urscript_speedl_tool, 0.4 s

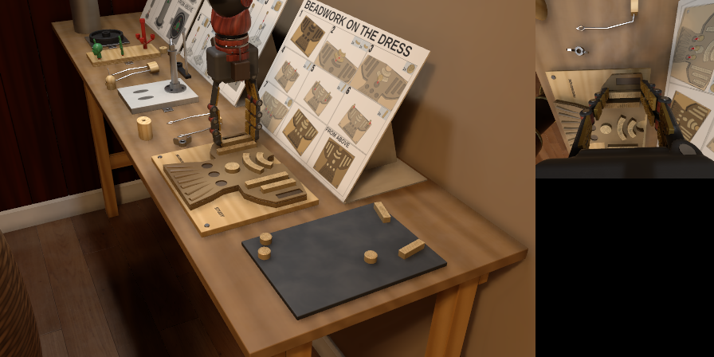R -67 529 1064, 0 100 0, 89 0 45, 65. Camera 579, 0 52 86, 100 0 0

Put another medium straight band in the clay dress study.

speedl(in_tool([0.000, 0.003, -0.014, 0.00, 0.00, 0.00]), a=5)
rq_move(148)
